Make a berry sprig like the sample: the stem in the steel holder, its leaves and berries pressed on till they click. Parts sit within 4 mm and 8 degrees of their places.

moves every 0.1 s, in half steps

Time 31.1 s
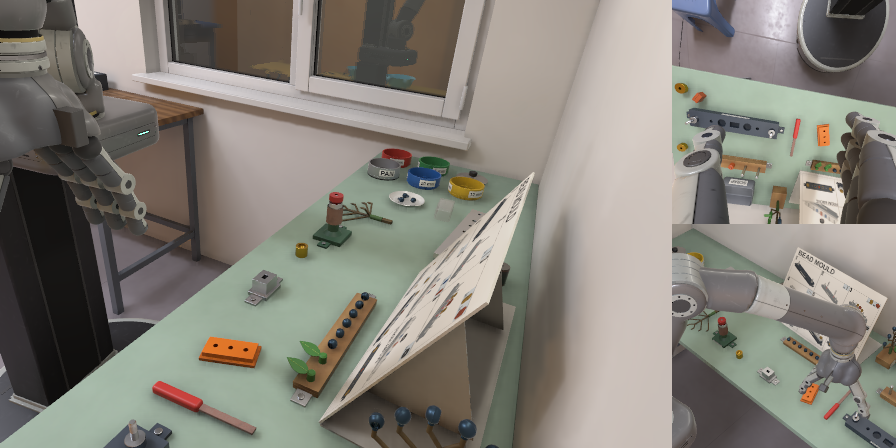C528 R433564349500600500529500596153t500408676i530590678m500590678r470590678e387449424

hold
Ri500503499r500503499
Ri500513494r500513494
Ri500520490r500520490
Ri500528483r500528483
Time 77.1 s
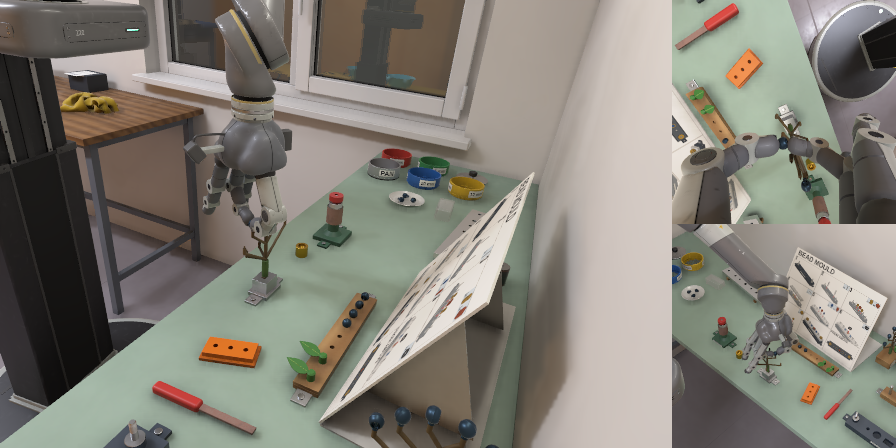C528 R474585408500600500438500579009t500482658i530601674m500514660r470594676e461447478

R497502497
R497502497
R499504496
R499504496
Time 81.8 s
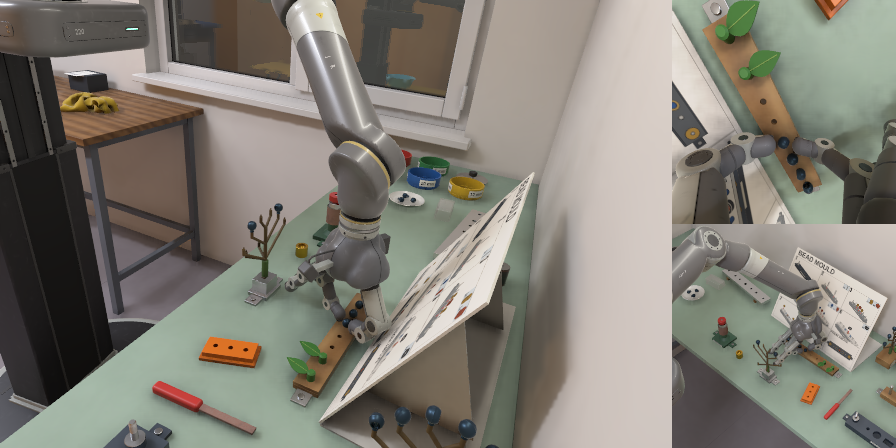C528 R515619393501600500439501579019t500478657i530624657m500520660r470625657e470489457

hold
R499502498500500500500
R500502500
hold
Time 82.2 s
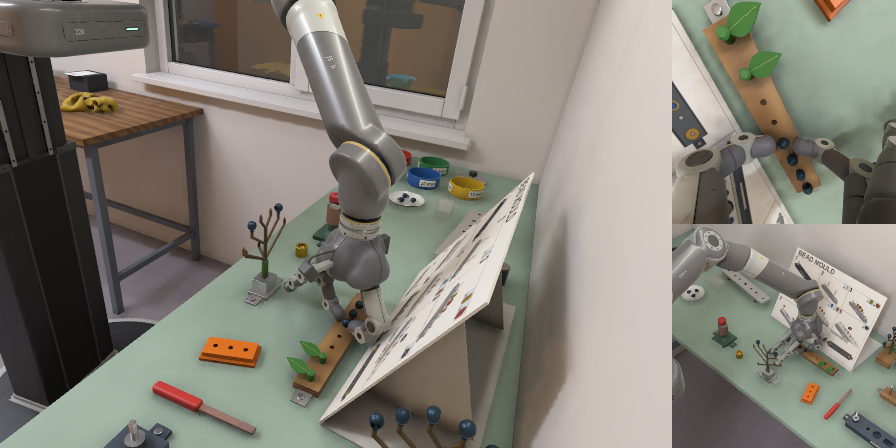C528 R515619393500600500438500579019t500478657i530624657m500520660r470625657e470490457

hold
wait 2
Rt500505500m500496500
hold
Rm500496500
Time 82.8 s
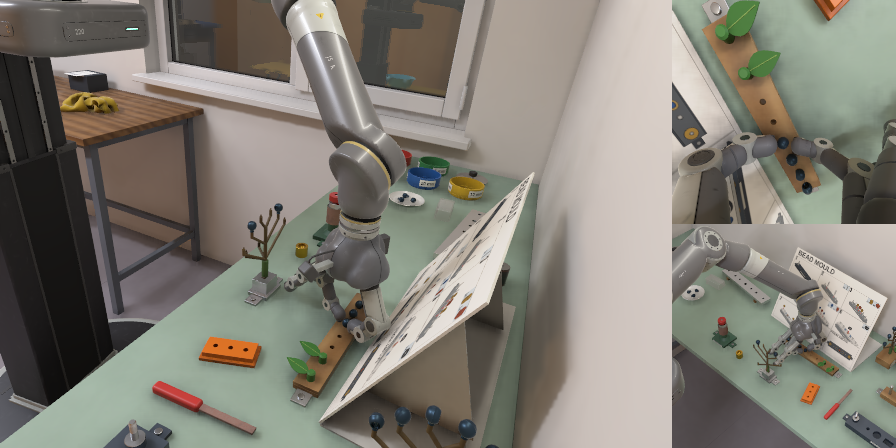C528 R515619393500600500438500579014t500480657i530624657m500518660r470625657e470490457

Rt500503500m500496500
Rt500499500m500499500
Rt500500499i500496503m500497498r500496503
Rt500502498i500493506m500496497r500493506
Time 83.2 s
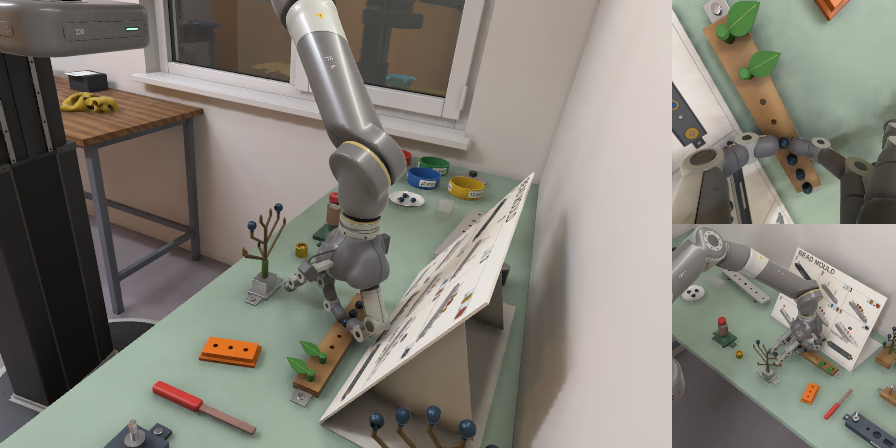C528 R515619393500600500438500579012t500481658i530623658m500516660r470624658e470490457

Ri500492506m500496498r500493506
R499494498t500503499i500492506m500496499r500492506
R499484498i500492506r500492506
R501468498t500503499i500492505r500492506
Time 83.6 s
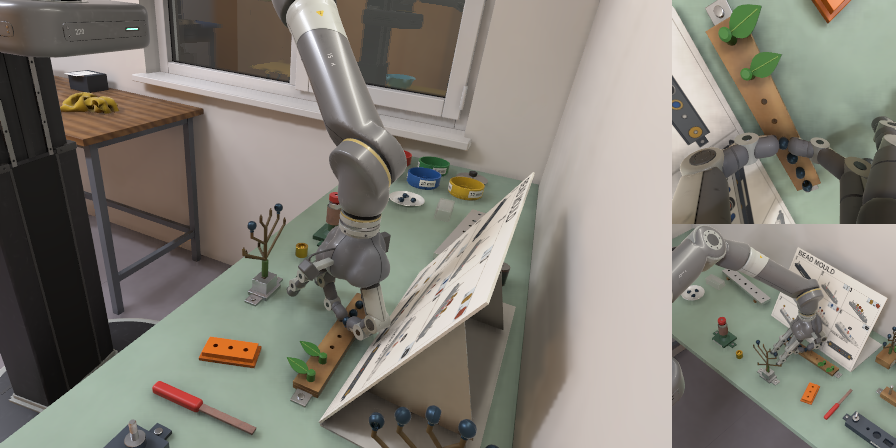C528 R515617393500600500438500579010t500482657i530614665m500515659r470614665e470489457

R501452496i500492505m500496499r500492505
R501432496t500503499i500492505r500492505
R497410495i500492505m500495498r500492505
R490396501t500504499i500492505r500492505
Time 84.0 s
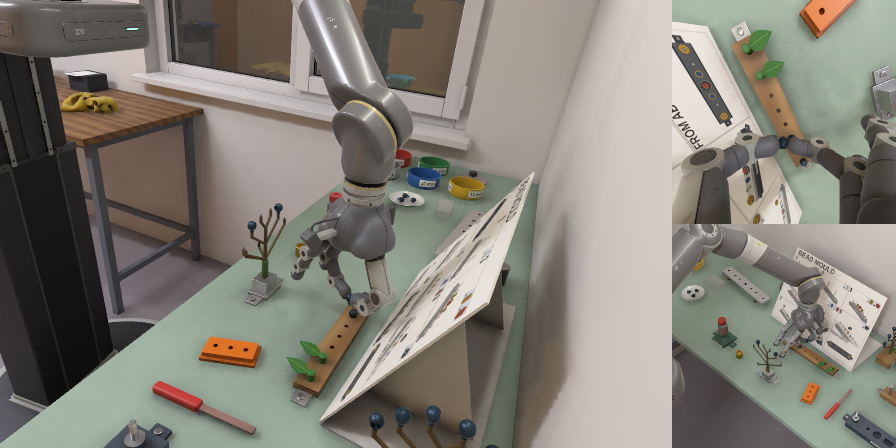C528 R515603392500600500438500579010t500482657i530604671m500515660r470605671e470477459

R479394508502500499500i500491504r500492504
R466402519
R452410529502500501500
R438426541i500498501r500497501
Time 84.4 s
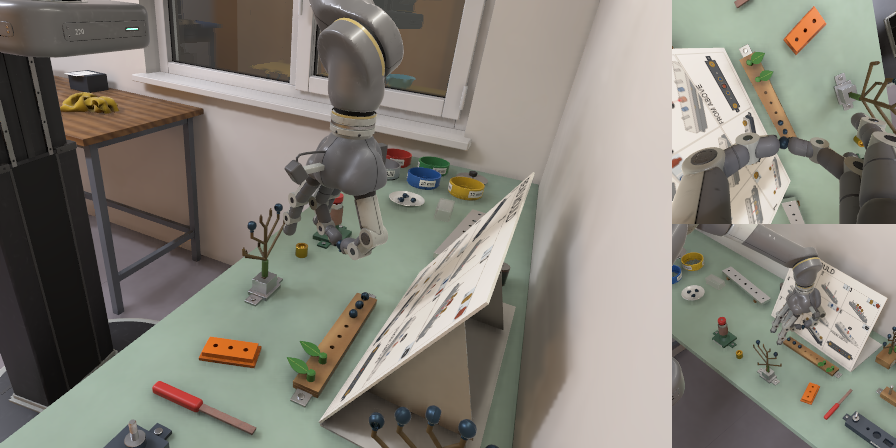C528 R508581396501600501438500579009t500483658i530595675m500515659r470597675e466458467

R426442548
R415464553502500501500
R409486555
R415506547e477470539
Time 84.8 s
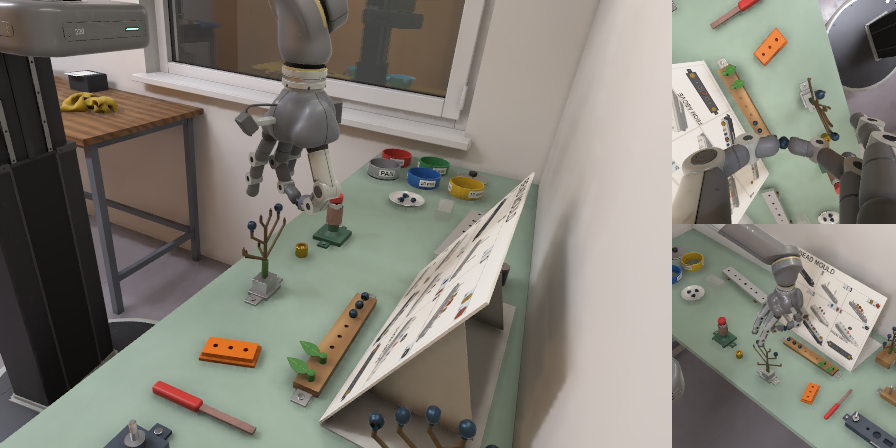C528 R490572407502600502438500579009t500483658i530594676m500515659r470595676e459443478

R427520538e487488528
R445526525e495496514
R464524514e501502504
R481518505e504506499
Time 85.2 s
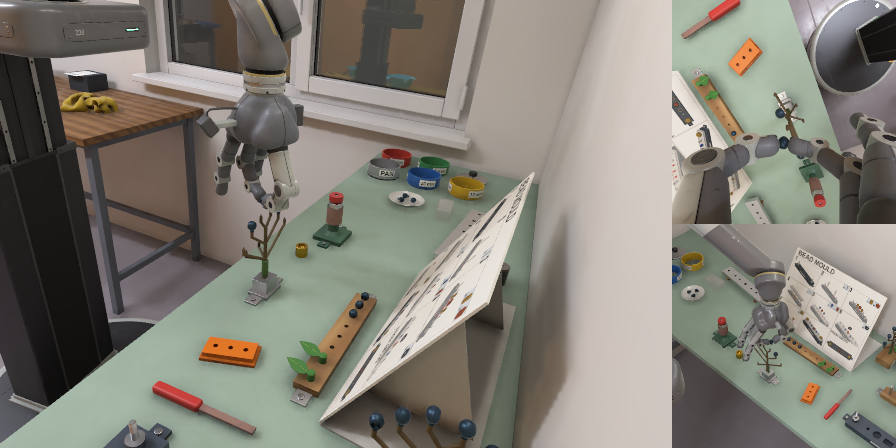C528 R478577413501600502438499579009t500483658i530594676m500515659r470595676e457441482

R492514502e506508498
R500508500e504508499
R502504499
hold
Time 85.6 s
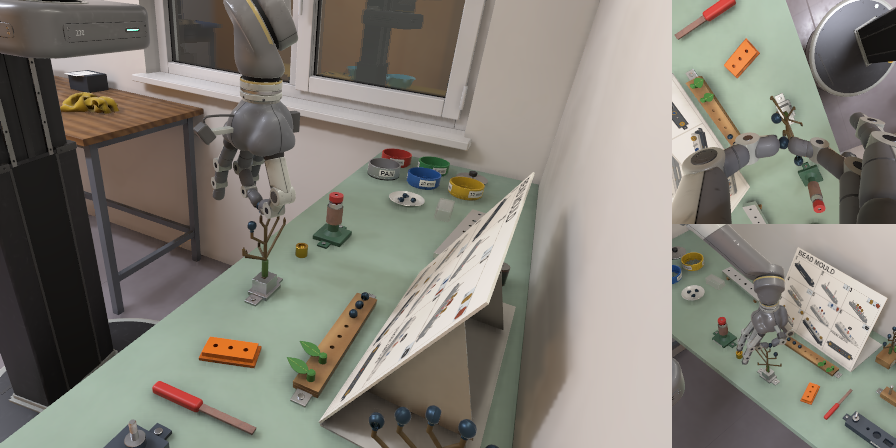C528 R477579413501600502438499579009t500483658i530594676m500515659r470595676e458443482

hold
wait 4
R498502501
R499506502499500502500
hold
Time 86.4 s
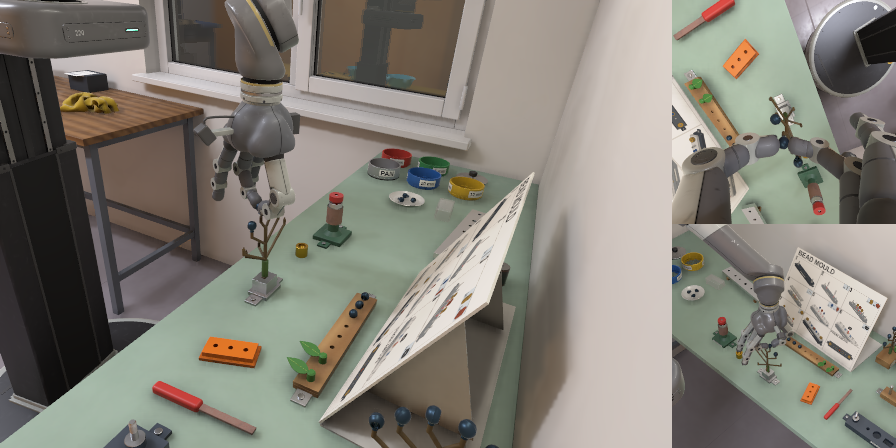C528 R477580413500600501438499579009t500483658i530594676m500515659r470595676e458443482

R501504502498500501500
R500504500
R499504498
R499504496
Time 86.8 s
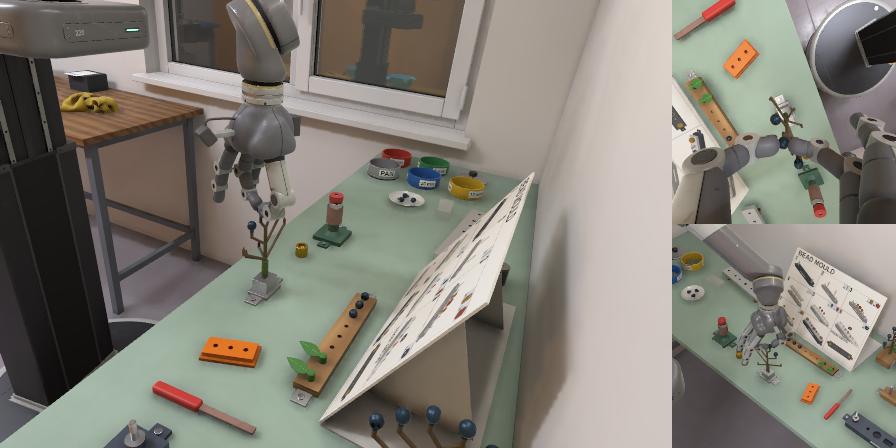C528 R477581413500600501438499579009t500483658i530594676m500515659r470595676e458444483

R499504496
R499504496
R498504499
R498504499
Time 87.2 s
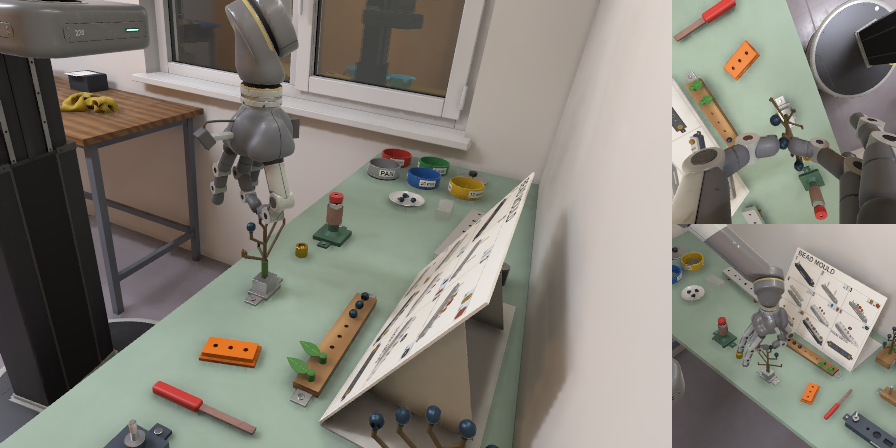C528 R476581413500600501438499579009t500483658i530594676m500515659r470595676e458444482

R499504496
R499506496
R499506496
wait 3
R497504497t500502499m500497499
R497502497t500500501m500499500
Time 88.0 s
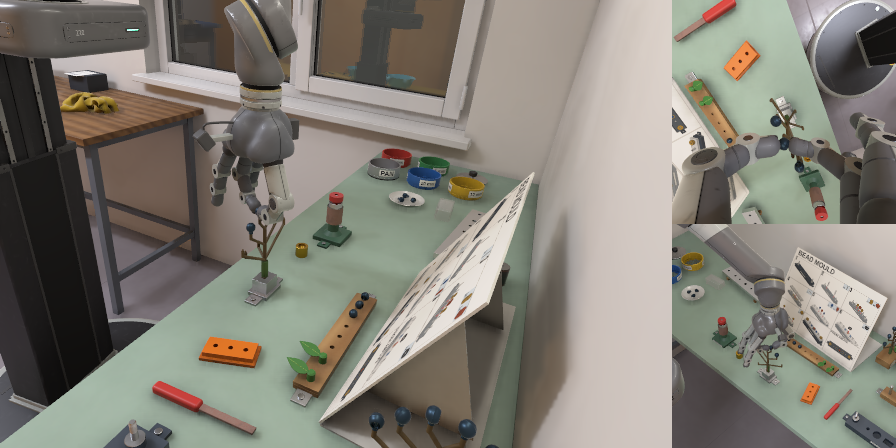C528 R476582412500600501438499579009t500483657i530594676m500515659r470595676e459445481

R497500497t500498500m500501500
R497498497t500497500m500502500
R499492498t500496500m500503500
R499484498
R500476500t500497500i500511494m500502500r500511494
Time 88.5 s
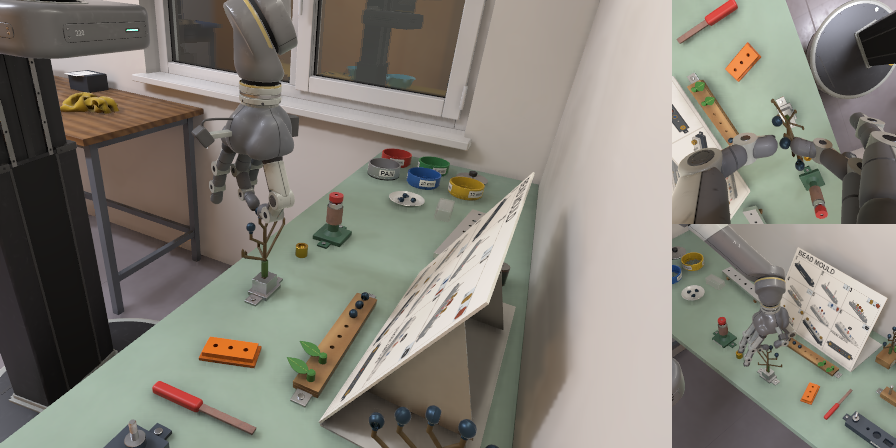C528 R476580412500600501438499579016t500480657i530594676m500518659r470595676e458443481

R500468500i500520489r500517491
R500464500i500520489m500501500r500517490
R500466500i500515490m500501501r500516490
R500478500t500499501i500512491r500513490
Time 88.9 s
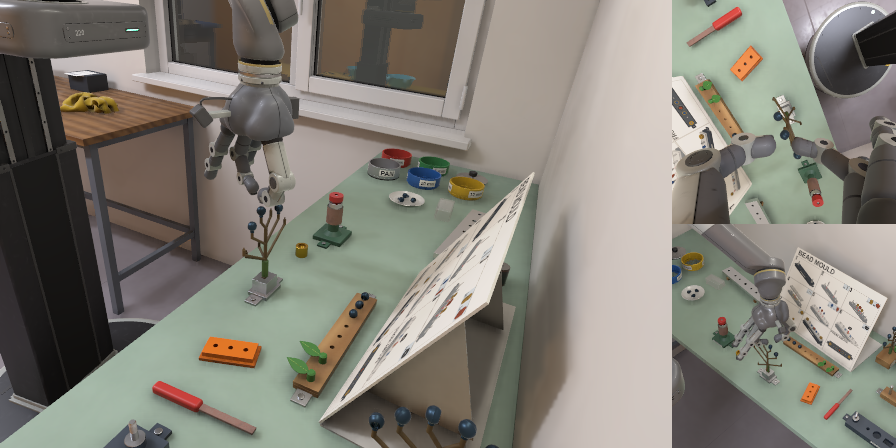C528 R476572412500600501438500579018t500478657i530615665m500520659r470614666e455438483

Ri500509493r500510492
R500500500i500506495r500505495
Rr500505496
hold
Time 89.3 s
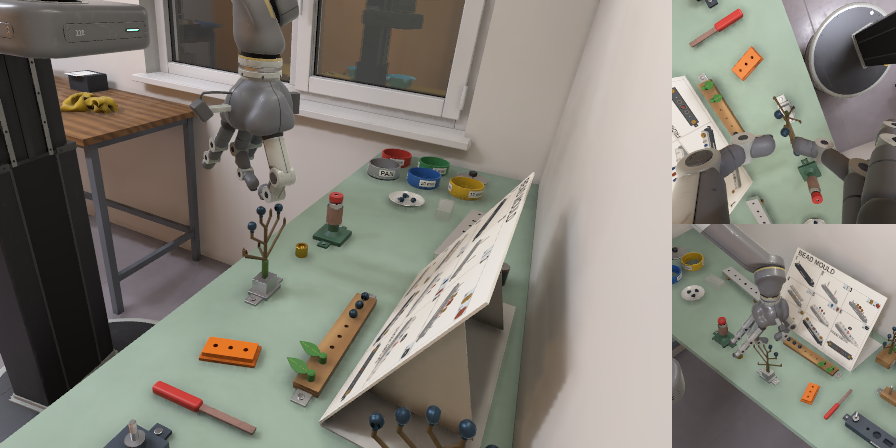C528 R476571412500600501438499579020t500477658i530622659m500520660r470620661e455438483

Ri500504497
Rt500499501m500501501r500504497
Rt500489510m500512509
Rt500468520i500502498m500535519
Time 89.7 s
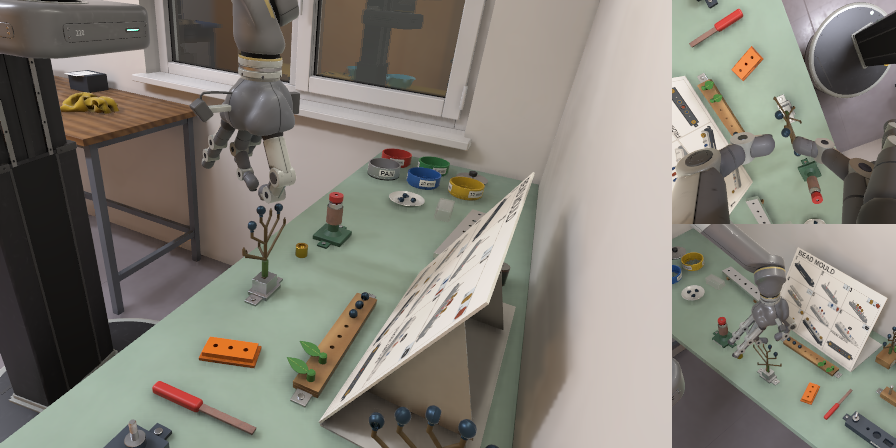C528 R476571412500600501438499579021t500477659i530624657m500521661r470623658e455438483

Rt500446519i500500501m500556518
Rt500442509m500552509
Rt500460500i500499501
Rt500479496m500518497
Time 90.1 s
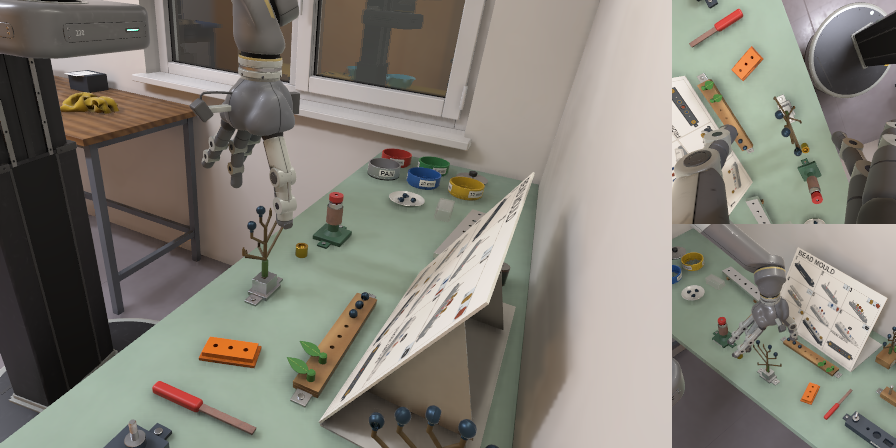C528 R476571412500600501438499579132t500422680i530625657m500578681r470625657e455438483

Rt500490497
Ri500502498
Rm500502499
hold
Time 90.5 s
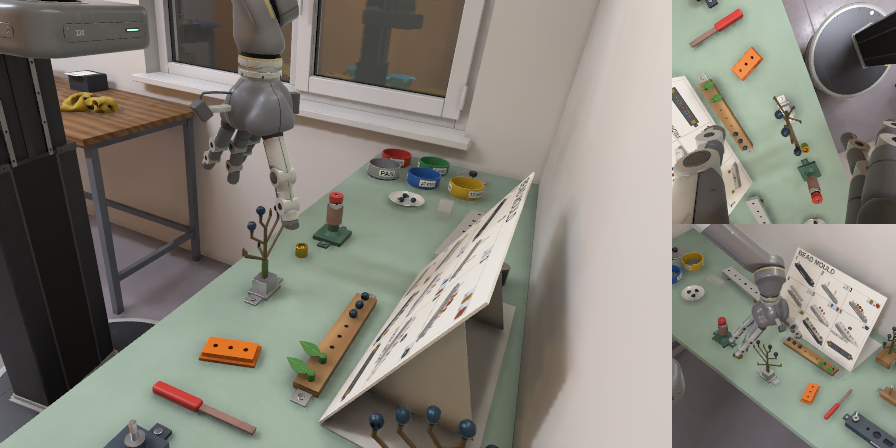C528 R476571412500600501438499579153t500407676i530623659m500590678r470625657e455438483

R500494500t500508500i500502498m500492500
R500484500t500512500m500488500
R506476492500502500500m500489500
R515470479499506498500t500509499i500502498m500490499
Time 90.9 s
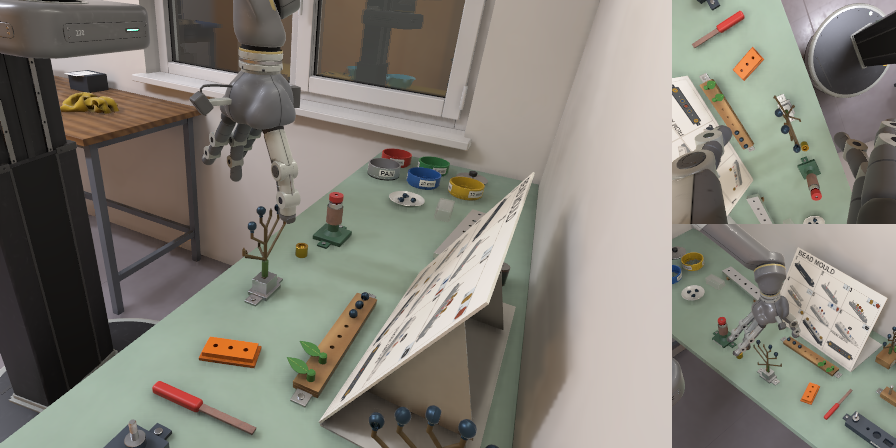C528 R476568411500600501439499579138t500418677i530622659m500579679r470625657e454436483

R529476461500514494500t500508499m500489499
R543490443503528489500t500507500m500489500
R547508434502540485500t500507500m500488500
R543524437501544481500t500507499m500487500
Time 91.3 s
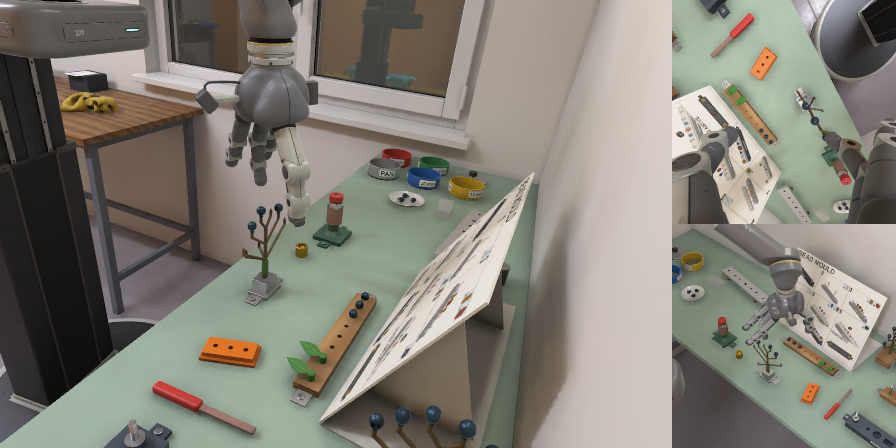C528 R485566400507600501456502590117t500426676i530622660m500566678r470625657e456437474

R537534445501542481500t500507499m500488500e520528451
R532540450501542481500t500508499m500488500e519530456
R527544452501544481500t500509500m500488500e515528455
R523548455501544481500t500509500m500488500e514528457
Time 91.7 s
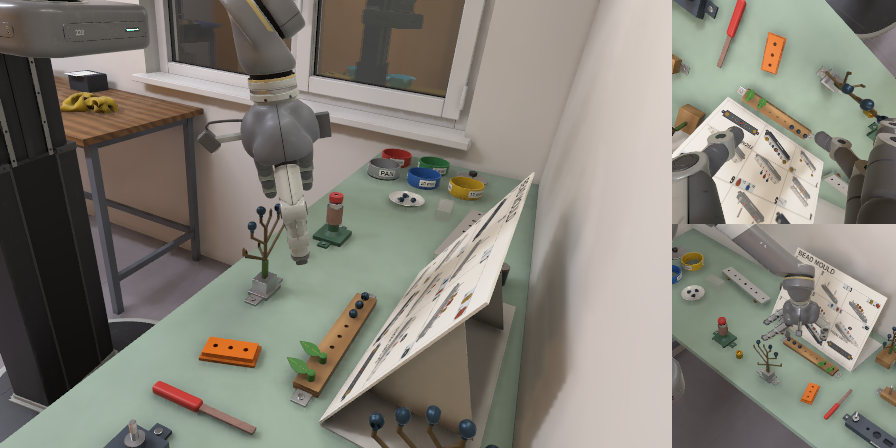C528 R493574388521598498488505599093t500434676i530622660m500551678r470625657e460444464

R520550458501542481500t500510500m500488500e514532459
R520554459501542481500t500510500m500488500
R518558458501544481500t500510500m500488500
R514560457499544482500t500510500m500488500
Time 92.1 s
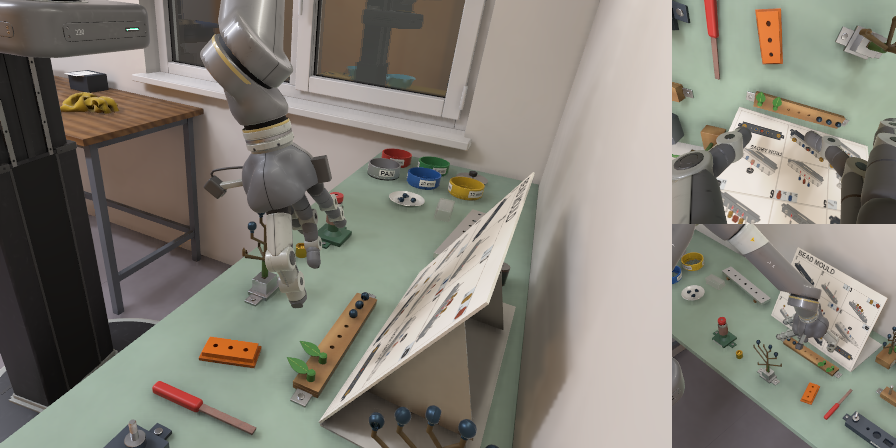C528 R498586379532594491522502598069t500445676i530622660m500537678r470625657e463452454

R514564457499542482500t500512500m500488500
R512570458501542481500t500512500m500488500
R509570456500536484500t500512500m500489500e512564468
R506566459499524490500t500512500m500495500e510562475
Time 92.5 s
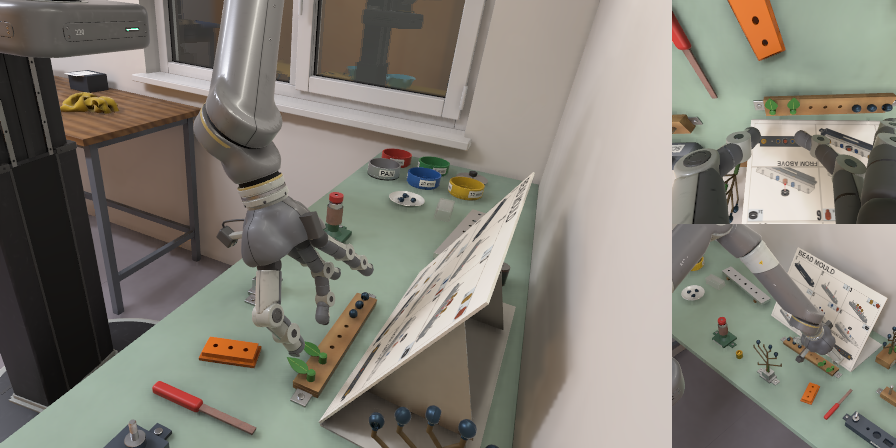C528 R501601369539590481551497586042t500458676i530622660m500523678r470625657e466463446

R503552472500514494500t500512500m500496500e507552478
R501536481t500512500e504538482
R499522490t500512500e502524493
R499514496e501514498
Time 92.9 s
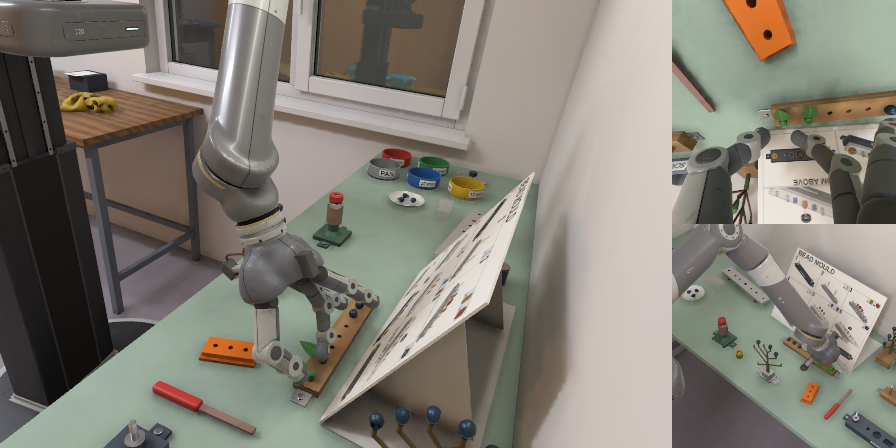C528 R502610364540589479556495583025t500471676i530622660m500519678r470625657e466472442

R498508501t500502499i500502498m500495498r500498502e501504502
Rt500503500i500503497m500499500r500501500e500502500
Rm500498499r500500501
Rt500505499i500501499m500495499r500497503
